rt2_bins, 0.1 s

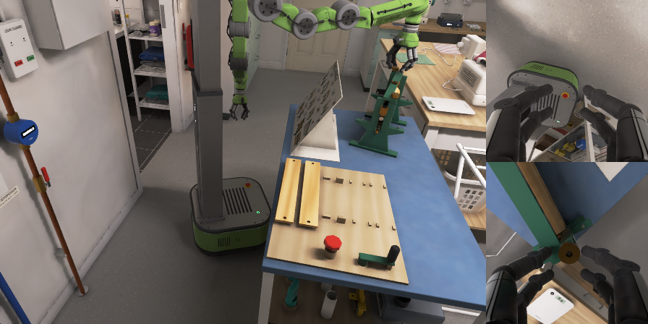R 707 -228 1113, 0 0 -100, -38 92 0, 39, tips 19 -28 146, 18 28 147, -18 27 146, -18 -27 146. L 135 388 604, -6 -20 -98, 98 19 -10, 40, tips 18 28 147, 18 -27 147, -18 -27 147, -18 27 147. Base. Camera -295 -1485 1574, 20 80 -56, 97 -22 3

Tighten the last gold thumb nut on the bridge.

0 126 130 128 128 128 172 176 128 128 128 128 128 128 128 128 128 128 128 128 128 128 128 128 128 128 174 128 128 128 128 128 128 128 128 128 128 128 128 128 128 128
